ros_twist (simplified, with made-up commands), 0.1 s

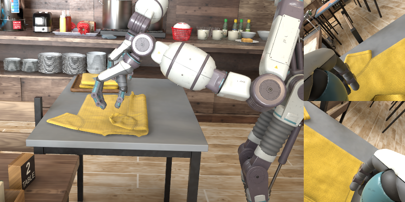R 683 39 99, -22 -3 -98, 97 11 -22, 32, tips 22 32 153, 30 85 154, 6 85 154. L 672 387 80, -1 0 -100, -99 -12 1, 29, tips 22 -34 153, 30 -83 155, 6 -85 154. Base. Camera 424 1709 487, 7 -96 -28, -100 -9 5

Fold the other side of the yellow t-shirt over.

right_twist: {linear: {x: 0.043, y: 0.003, z: -0.011}, angular: {x: 0.02, y: -0.05, z: 0.00}}
right_gripper: {position: 0.033}
right_thumb: {thumb_x: 0.000, thumb_y: 0.000, thumb_z: 0.000}
right_index: {index_x: 0.000, index_y: 0.000, index_z: 0.000}
right_middle: {middle_x: 0.000, middle_y: 0.000, middle_z: 0.000}
left_twist: {linear: {x: -0.005, y: 0.001, z: -0.049}, angular: {x: 0.03, y: -0.34, z: 0.00}}
left_gripper: {position: 0.032}
left_thumb: {thumb_x: 0.000, thumb_y: 0.000, thumb_z: 0.000}
left_index: {index_x: 0.000, index_y: 0.000, index_z: 0.000}
left_middle: {middle_x: 0.000, middle_y: 0.000, middle_z: 0.000}
cmd_vel: {linear: {x: 0.000, y: 0.000}, angular: {z: 0.00}}
